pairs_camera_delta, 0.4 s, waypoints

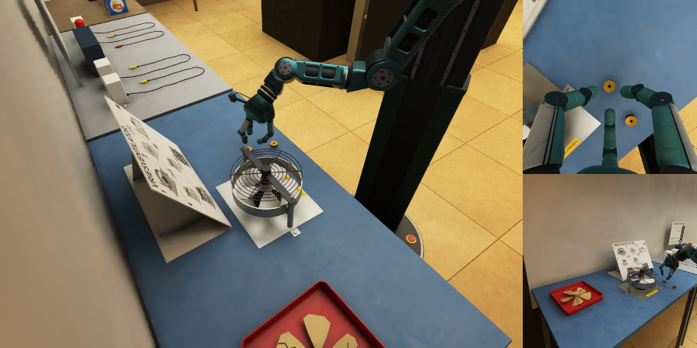R -32 -123 1020, -24 66 71, 70 -39 59, 39, tips 0 -28 152, 24 14 152, -24 14 152. Base. Camera 717, -4 -69 -72

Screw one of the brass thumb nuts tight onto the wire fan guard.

position x=-14 y=+14 z=+16 rotation rx=-0.7 ry=+10.2 rz=-9.7 grip=-2 thumb thumb_x=+0 thumb_y=+2 thumb_z=+0 index index_x=-1 index_y=-1 index_z=+0 middle middle_x=+1 middle_y=-1 middle_z=+0 | base forward=+0 left=+0 turn_left=+0.0
